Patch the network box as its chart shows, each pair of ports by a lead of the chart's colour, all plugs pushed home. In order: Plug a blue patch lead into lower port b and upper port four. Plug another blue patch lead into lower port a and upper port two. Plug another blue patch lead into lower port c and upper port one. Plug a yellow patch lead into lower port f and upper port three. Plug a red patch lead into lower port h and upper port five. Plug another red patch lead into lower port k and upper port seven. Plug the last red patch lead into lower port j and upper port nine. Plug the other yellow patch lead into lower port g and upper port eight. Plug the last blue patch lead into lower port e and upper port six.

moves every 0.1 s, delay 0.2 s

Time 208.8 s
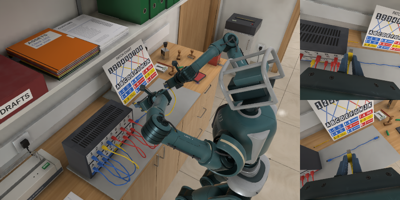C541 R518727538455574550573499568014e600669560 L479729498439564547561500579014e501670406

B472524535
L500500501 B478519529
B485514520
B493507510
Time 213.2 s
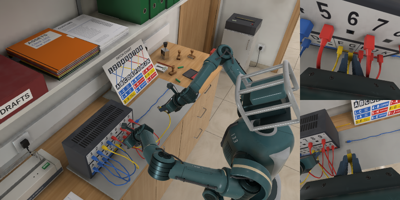C541 R510736502445574537556500583014e588673536 L461768473447577536556500583014e506695385

L494500504
L493500504
L494500504
L492500505
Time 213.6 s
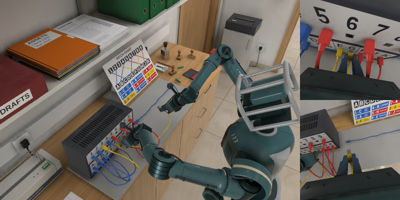C541 R511735502445574537556500583014e588673536 L460768474447577535556500583014e506696386

L491500506
L490500506
L492500505
hold
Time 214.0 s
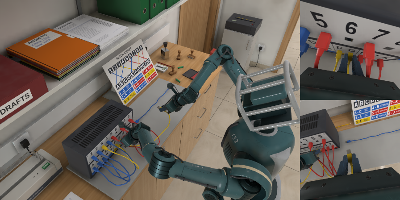C541 R511735502445574537556500583014e588673536 L459768474447577535556500583014e506697388

hold
L495500503
L497500502501500502510
L498500501501500501508
